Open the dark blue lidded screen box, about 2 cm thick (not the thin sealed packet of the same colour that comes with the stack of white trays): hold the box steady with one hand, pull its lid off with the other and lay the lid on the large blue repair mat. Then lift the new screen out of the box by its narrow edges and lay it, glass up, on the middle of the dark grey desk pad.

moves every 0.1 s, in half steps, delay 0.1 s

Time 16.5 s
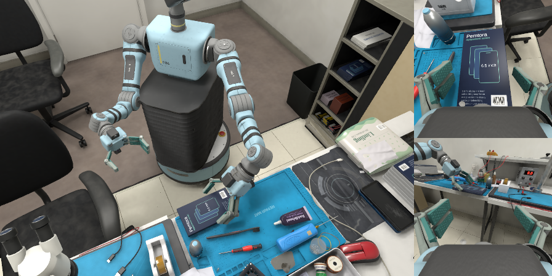C552 R435706386569505428428491431120e411727481 L504717346438569462458512590098e531684428

hold
hold
L499498502500500500495
hold
hold
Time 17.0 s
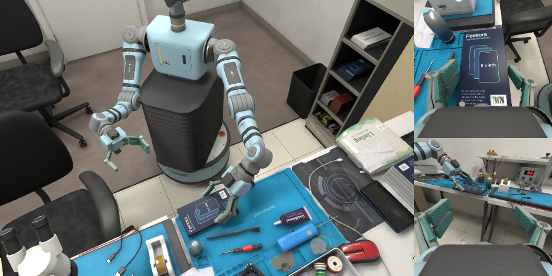C552 R435706386569505428428491431120e411727481 L504717347438569462458512590098e531685428

hold
L500476500
L500454500
L500460500
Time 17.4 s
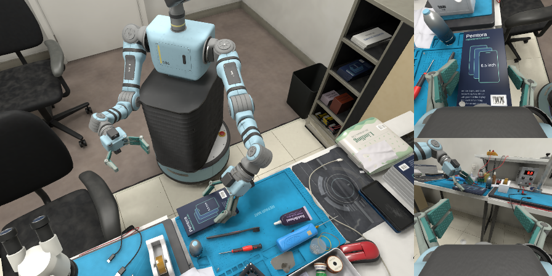C552 R435706386569506428428491431120e411727481 L504714346438569462458512590098e531682427

hold
L500498500
hold
hold
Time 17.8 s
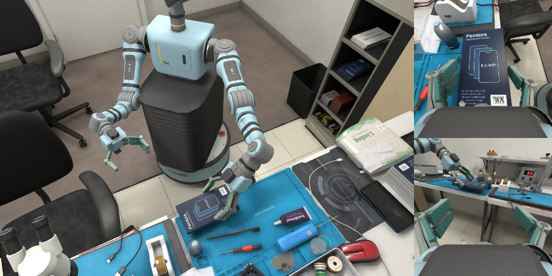C552 R435706386569505428428491431120e411727481 L504711346438569462458512590098e531680427

hold
R499496502 L499494502
R500486500e500488500 L499486502e500486500
R500472500e500472500 L500472500e500468500
R500456500e502458501 L500456500e500454500
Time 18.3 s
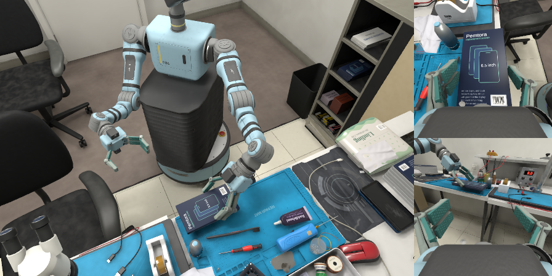C552 R435705386569505428428491431120e411724481 L503709346438569462458512590098e530677427

R499446502e500452500 L500444503e500446500
R499444502e501452498 L500442503e500444500
R500448500e500454500 L500448500e500448500
R502456501e502458501 L500456500e500456500
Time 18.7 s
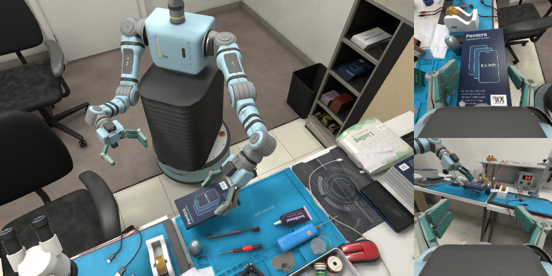C552 R435694386569505428428491431120e411714480 L504698347438569462458512590098e530666427

R500458500e502458501 L500458500e500458500
R500458500e500458503 L500456500e500456500
R499458502e500458503 L499456502e500458500
R499458502e500458503 L499456502e500458500
